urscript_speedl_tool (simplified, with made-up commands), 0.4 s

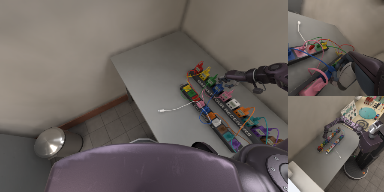R 426 526 335, -1 100 2, -75 -2 67, 3, tips 15 28 91, 15 51 91, 5 36 62, -8 34 55, -18 33 50. Base. Head 0 63. Camera 1433, 0 89 45, 100 0 0

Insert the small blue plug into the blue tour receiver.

speedl(in_tool([0.005, -0.017, 0.010, 0.00, 0.00, 0.00]), a=5)
rq_move(247)
set_thumb([0.000, 0.000, 0.000])
set_index([0.000, 0.000, 0.000])
set_middle([0.000, 0.000, 0.000])
set_ring([0.000, 0.000, 0.000])
set_little([0.000, 0.000, 0.000])
set_base([0.000, 0.000, 0.000])
set_head([0.00, 0.00])
